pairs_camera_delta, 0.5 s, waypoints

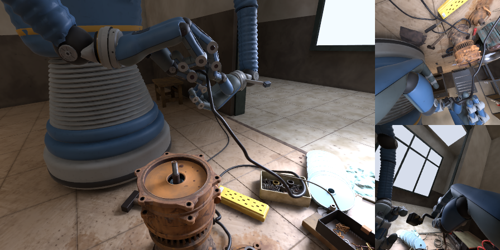R 47 -139 508, 74 51 45, 67 -62 -41, 3, tips 27 58 198, 42 86 200, 12 88 200, -18 69 90. L 41 -138 652, -62 -20 -76, 54 -81 -23, 28, tips 26 -37 198, 28 -112 200, 11 -70 120, -18 -65 106. Camera 546, -6 -91 -41

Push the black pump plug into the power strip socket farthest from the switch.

R: position x=+0 y=+0 z=+0 rotation rx=+0.1 ry=+0.0 rz=+0.0 grip=-3 thumb thumb_x=+2 thumb_y=+28 thumb_z=-10 index index_x=-4 index_y=-14 index_z=-6 middle middle_x=-2 middle_y=-13 middle_z=-6 ring ring_x=+0 ring_y=+0 ring_z=+0 | L: position x=-41 y=-19 z=-53 rotation rx=+2.4 ry=-0.3 rz=+1.5 grip=-1 thumb thumb_x=+0 thumb_y=+1 thumb_z=+0 index index_x=-1 index_y=+0 index_z=+0 middle middle_x=+0 middle_y=+0 middle_z=+0 ring ring_x=+0 ring_y=+0 ring_z=+0
